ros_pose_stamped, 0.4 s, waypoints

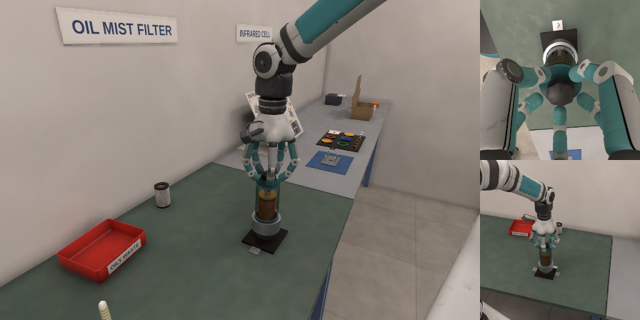R 536 40 191, 0 0 -100, 73 -68 0, 46, tips 0 -31 146, 30 -10 147, 18 25 146, -18 25 147, -29 -9 146. Base. Camera 152 486 483, 67 -62 -40, -67 -74 1
pose: {position: {x: 0.5357, y: 0.0402, z: 0.1911}, orientation: {x: -0.917, y: -0.400, z: 0.001, w: 0.001}}
gripper: {position: 0.0459}
thumb: {thumb_x: 0.0000, thumb_y: -0.0311, thumb_z: 0.1463}
index: {index_x: 0.0298, index_y: -0.0099, index_z: 0.1469}
middle: {middle_x: 0.0182, middle_y: 0.0248, middle_z: 0.1463}
ring: {ring_x: -0.0181, ring_y: 0.0252, ring_z: 0.1465}
little: {little_x: -0.0294, little_y: -0.0094, little_z: 0.1464}
base: {forward: 0.0000, left: 0.0000, turn_left: 0.000}

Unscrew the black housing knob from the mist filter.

pose: {position: {x: 0.5358, y: 0.0400, z: 0.1912}, orientation: {x: -1.000, y: 0.011, z: 0.002, w: 0.001}}
gripper: {position: 0.0462}
thumb: {thumb_x: 0.0000, thumb_y: -0.0312, thumb_z: 0.1463}
index: {index_x: 0.0299, index_y: -0.0099, index_z: 0.1468}
middle: {middle_x: 0.0183, middle_y: 0.0248, middle_z: 0.1462}
ring: {ring_x: -0.0184, ring_y: 0.0254, ring_z: 0.1462}
little: {little_x: -0.0299, little_y: -0.0096, little_z: 0.1460}
base: {forward: -0.0001, left: -0.0002, turn_left: 0.000}
